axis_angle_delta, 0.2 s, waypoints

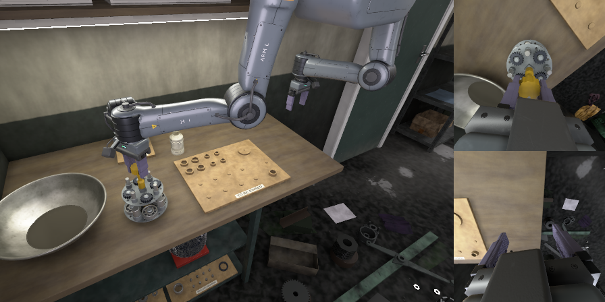R 273 -281 1001, 0 0 -100, 0 -100 0, 94. L 271 526 998, 0 0 -100, -93 -37 0, 40. Base. Camera -345 695 1519, 60 -53 -60, -63 -77 4

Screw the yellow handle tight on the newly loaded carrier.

right position: 0.0 0.0 0.0
left position: 0.1 0.0 -0.2; rotation: 0.00 0.00 -1.00 27.0; gripper: 3.0
base: 0.0 0.0 0.0
